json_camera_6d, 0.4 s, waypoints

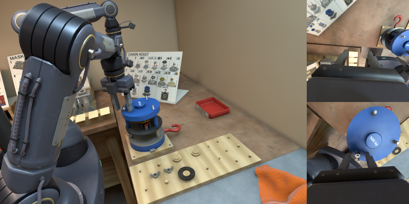R -112 21 717, 15 88 45, 90 6 -43, 46. L -154 -193 904, 15 88 45, 28 40 -87, 62. Base. Camera 525, -16 -88 -45
{"right": {"position": [-0.112, 0.021, 0.717], "rotation": [0.411, -0.469, 0.781, 0.898, 0.063, -0.435], "gripper": 0.046}, "left": {"position": [-0.154, -0.193, 0.904], "rotation": [0.947, -0.261, 0.185, 0.281, 0.398, -0.873], "gripper": 0.062}, "base": [0.000, 0.000, 0.000]}

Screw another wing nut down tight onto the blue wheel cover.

{"right": {"position": [-0.112, 0.022, 0.716], "rotation": [0.426, -0.469, 0.774, 0.892, 0.071, -0.447], "gripper": 0.000}, "left": {"position": [-0.154, -0.193, 0.904], "rotation": [0.947, -0.262, 0.185, 0.280, 0.397, -0.874], "gripper": 0.062}, "base": [0.000, 0.000, 0.000]}
